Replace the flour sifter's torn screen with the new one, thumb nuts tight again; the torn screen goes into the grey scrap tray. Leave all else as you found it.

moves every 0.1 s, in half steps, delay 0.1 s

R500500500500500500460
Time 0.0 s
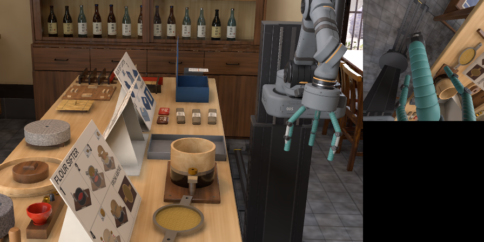C519 R597640604488599494469491405128e608541661

R496500501500506500460
R489500502499518498460
R476500504495538496460
R463500506494558494460
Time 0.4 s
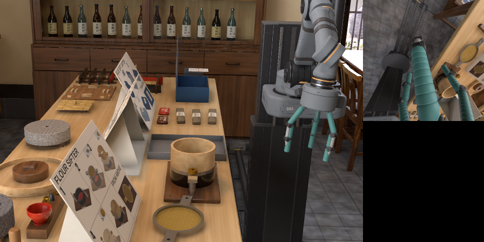C519 R595641604489599495460490409109e607541660

R451500509494576494460
R445500511493592493460
R440500512491598494460
R439500513491600494460
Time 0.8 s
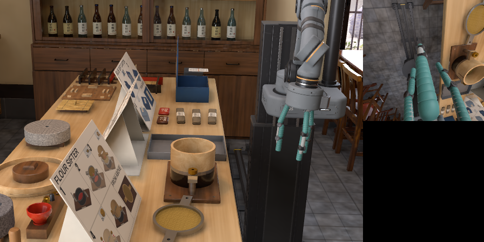C519 R584641607490599495414489449073e603541661

R439500513493600493500
R439502513493600493500
R437502511494598494500
R440500512494598494500
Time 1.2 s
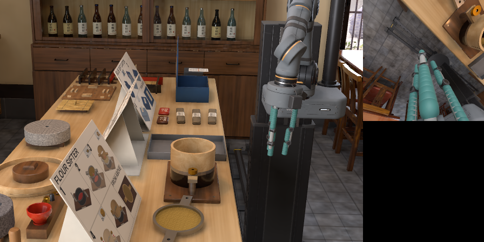C519 R571641610492600496403494523038e597541662

R440500512495600496500
R440500512495600496500
R440500512495600496500
R440500512495600496500
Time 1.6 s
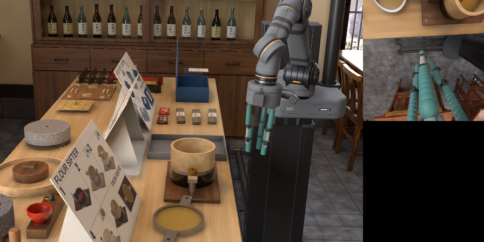C519 R558641613494600497445499584038e590543661

R439502513495600496500
R437502511497600495500
R440500512497598495500
R439500513498600497500
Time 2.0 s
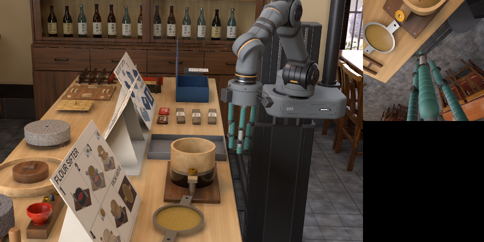C519 R544641616496600498518503598038e583546660

R440500512498600497500
R439502510499600498500
R437502511499600498500
R439500513499600498500
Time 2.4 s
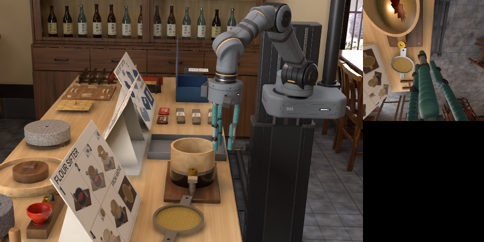C519 R531641619497600499581503559038e574550660

R439500513499600498500
R440500512499600498500
R442502510501594497500
R451502509501580497500
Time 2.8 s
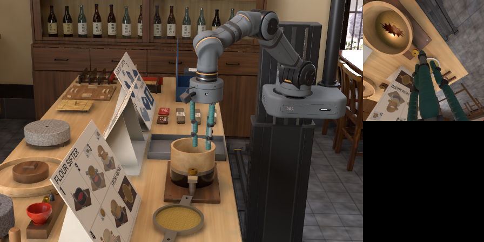C519 R518641622499600500599501487038e564556659

R461502507500562500500
R475500505500542500500
R488500503500522500500
R496500501
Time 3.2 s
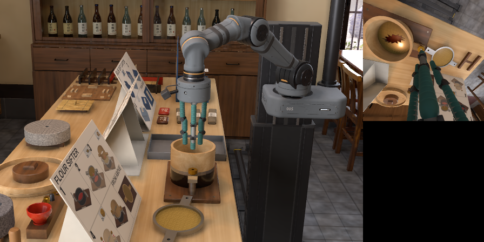C519 R511641624500600500585500448038e557561659

hold
hold
R500500500500500500500
R500506500
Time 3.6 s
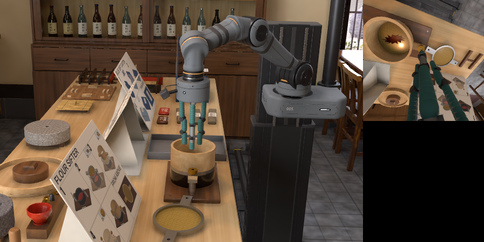C519 R511641623500600500585500447038e557562659

R501514502
R505524504
R505534504
R505546504
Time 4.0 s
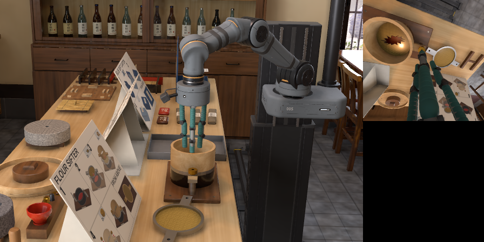C519 R511645624500600500585500447038e557562659

R502552503
R503554501
R501554502
R501546502
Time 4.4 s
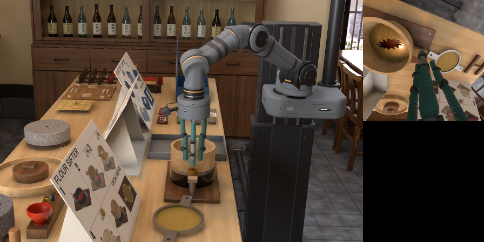C519 R512656624501600500585499447038e557566658

R500540500
R500528500
R500518500501506502497
R500508500501530502500
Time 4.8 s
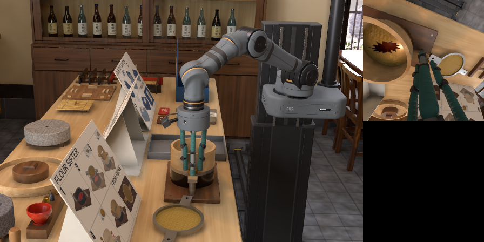C519 R512664625501600500584500446038e556570657

R500502500503552501484
R500500500501540502500
R500500500498514501500
hold
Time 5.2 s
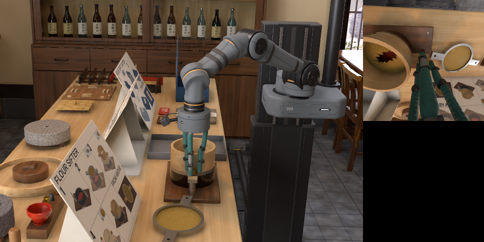C519 R512665625500600501567501426028e557571656

hold
R499500498500452500500
R499500498500404500492
R500500500500388500500
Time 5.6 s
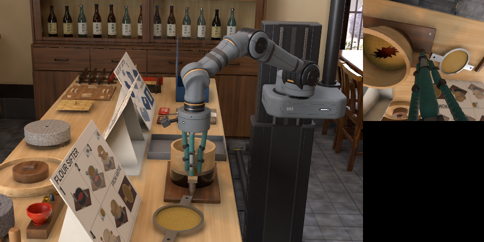C519 R512665625500600500583500445027e557571657

R500500500499390498500
R500500500499386498500
R500500500500386500500
R500500500500386500500
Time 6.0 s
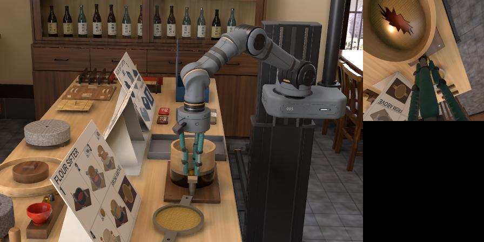C519 R512665625500600500597500525027e555568657

R500500500499388498500
R500500500499388498500
R500500500500388500500
R498500501500386500500
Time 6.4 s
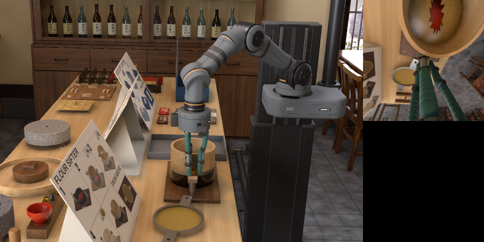C519 R512665624500600500545500589027e554566657

R498500501499388498500
R498500501499388498500
R498500501500388500500
R498500501500386500500
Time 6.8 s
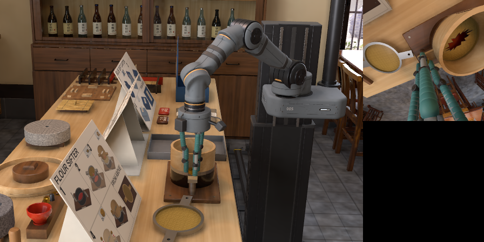C519 R512665624500600500463500593027e552564658

R498500501500386500500
R498500501500388500500
R498500501500386500500
R498500501500386500500
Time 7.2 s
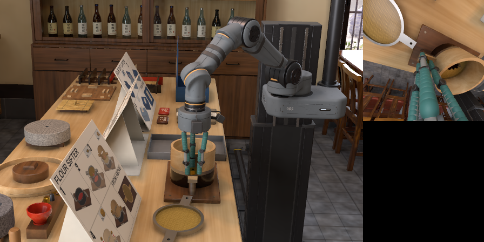C519 R512665624500600500406499533027e550562659

R498500501500386500500
R498500501500388500500
R498500501500388500500
R498500501500388500500
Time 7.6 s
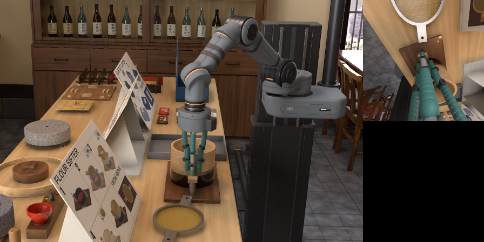C519 R512665625499600500413500451027e549561660

R498500501500388500500
R498500501500388500500
R500500500500388500500
R500500500500388500500
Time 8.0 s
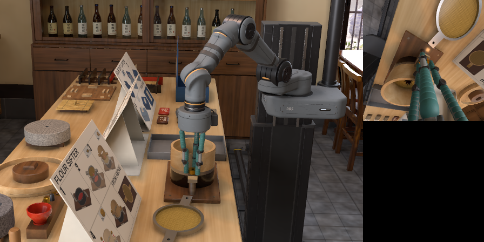C519 R512665625499600500480500402027e547561661

R500500500500396500500
R500500500500436500500
R500500500500476500500
hold
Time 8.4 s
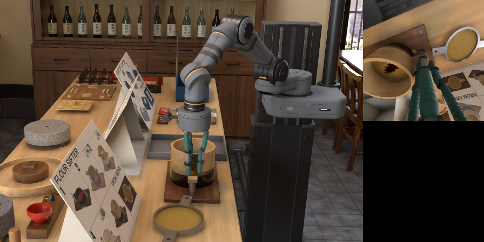C519 R512665625499600500539500408027e546561662

hold
R500500500504550499510
R500500500508600502508
R500500500507618503500
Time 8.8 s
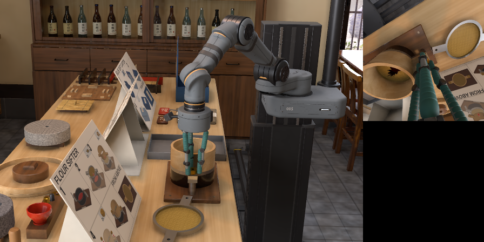C519 R512665625500600502515502401027e546561662

R500500500505618504500
R500500500504620507500
R500500500504620507500
R501500497502620506500
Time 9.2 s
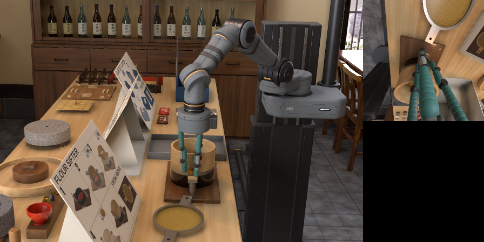C519 R512665625500600505433504426035e547563659

R499500498500618507500
R500500500500618507500
R500500500500620507500
R500500500500618507500
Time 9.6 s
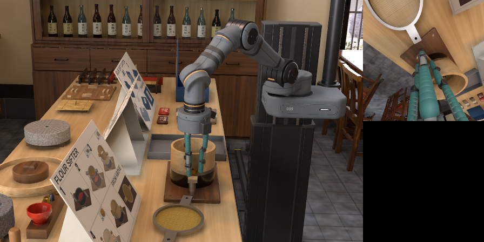C519 R512664624500600505400500507035e549564657

R500500500500616507500
R500500500499618506500
R500500500499620506500
R500500500502620506500e514514493
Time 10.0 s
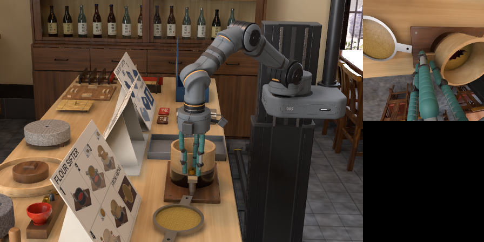C519 R512665625500600505442496582035e551565656

R502500499502618506500
R502500499500620507500
R500500500500618507500
R498500501502618506500
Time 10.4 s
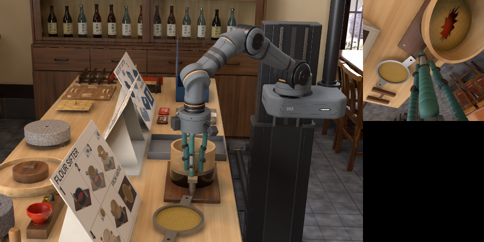C519 R512664625500600505529495596035e553567655

R499500498502618506500
R499500498500618507500
R500500500500618507500
R501500502496618505500
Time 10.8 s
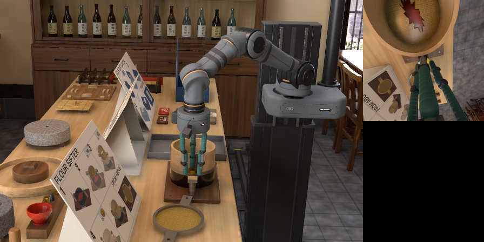C519 R512664624500600505593498538035e555570655

R500500500493602504487
R500500500494520502500
R500500500494432499500
R498500501497390499500
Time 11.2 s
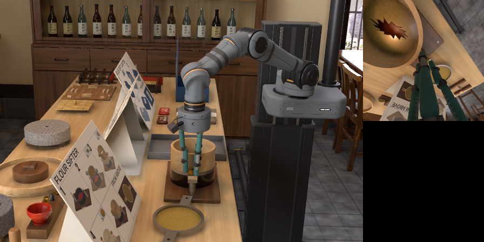C519 R512664624500600501600500500028e557570656

R498500501500382500500
R498500501500380500500
R498500501500378500491
R497500499500380500500
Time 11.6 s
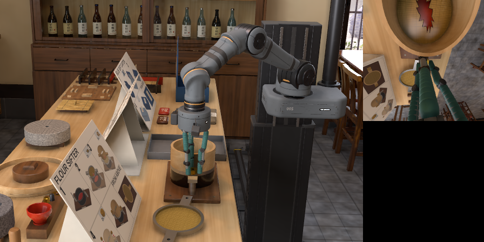C519 R512664625500600500563500577027e555567657

R497500499500382500500
R497500499498382501500
R497500499498382501500
R497500499500380500500
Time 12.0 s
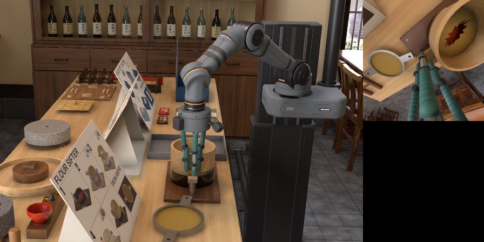C519 R512664625500600500480500598027e553565657

R497500499500380500500
R499500498500382500500
R499500498500382500500
R499500498499382498500
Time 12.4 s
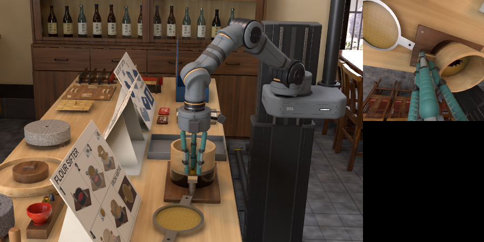C519 R512664625500600500411499545027e552563658

R499500498499382498500
R500500500500380500500
R500500500500380500500
R500500500499382498500
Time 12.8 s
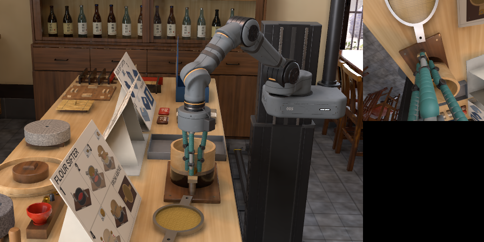C519 R512664625500600500409500458027e550562659

R500500500499382498500
R500500500499382498500
R501500502499384498500
R501500502499382498500
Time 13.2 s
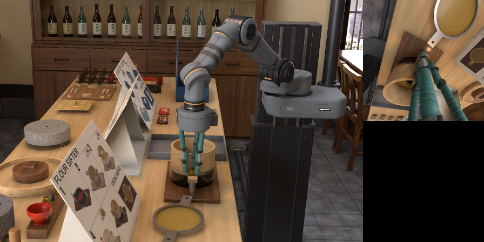C519 R512664624500600500475500403027e548561660

R501500502499390498500
R501500502500430500500
hold
R501500502500496500500
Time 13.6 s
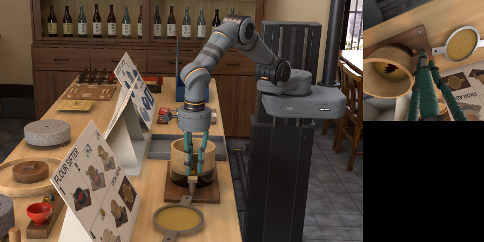C519 R512664624499600500538500408027e547561662

hold
hold
R501500502504552499510
R500500500507602500508
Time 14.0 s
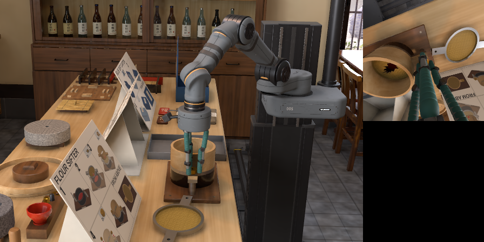C519 R512664624500600500535500406027e546561662

R500500500507620503500
R500500500506618506500
R500500500504618507500
R499500498502618506500
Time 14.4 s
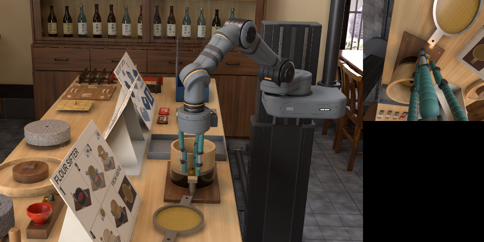C519 R512664624500600505450504414035e548563659

R502500499500620507500
R500500500500620507500e516508492
R500500500500618507500
R502500499502618506500
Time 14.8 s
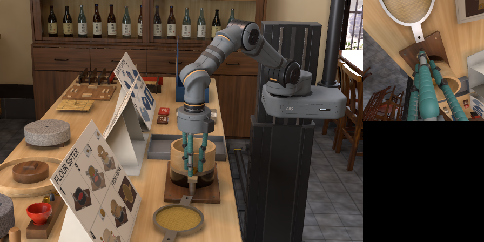C519 R512664624500600505401501486035e550564657

R499500498502618506500
R498500501500618507500
R500500500500620507500
R502500499499618506500
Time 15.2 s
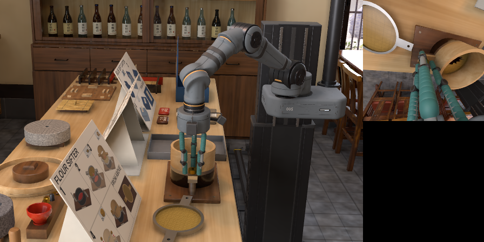C519 R512664624500600505427496568035e552566656

R500500500500618507500
R500500500500620507500
R501500497500618507500
R500500500502618506500
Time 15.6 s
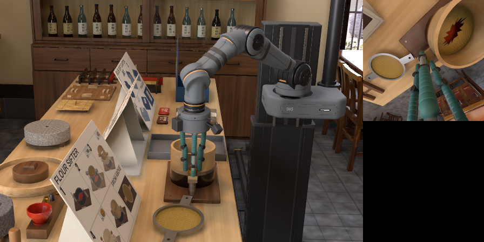C519 R512664624500600505508495600035e554568655

R500500500502618506500
R498500501500620507500
R500500500500618507500
R502500499499618506500
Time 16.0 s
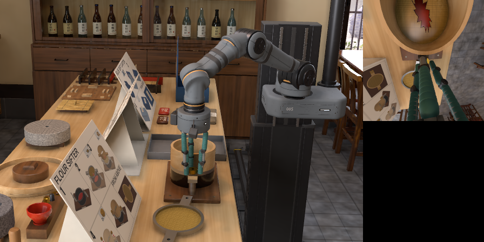C519 R512664624500600505583497556035e555571655

R500502500496620505500
R500502500495602503487
R500500500494520502500
R500498500496430501500
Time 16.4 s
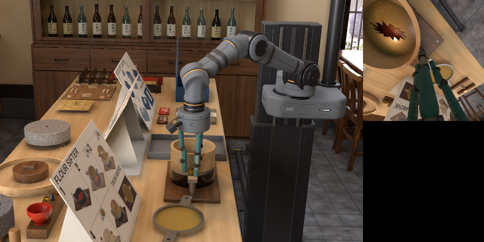C519 R512664624500600502599500484034e557573656

R500500500497388499500
R499500498497380499500
R500500500500380500500
R500500500500382500491
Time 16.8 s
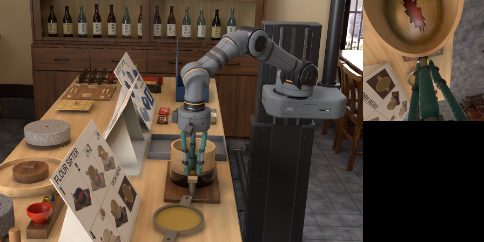C519 R512664625500600500580500560028e556569657

R500500500499382498500e494494502
R500498500499380498500
R499498498500382500500
R497498499500382500500
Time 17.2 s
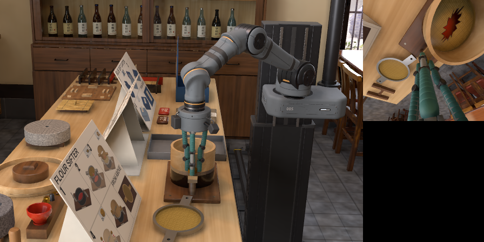C519 R512664624500600500503500600027e555567657

R497498499499382498500
R497498499500382500500
R497498499500382500500
R497498499499380498500
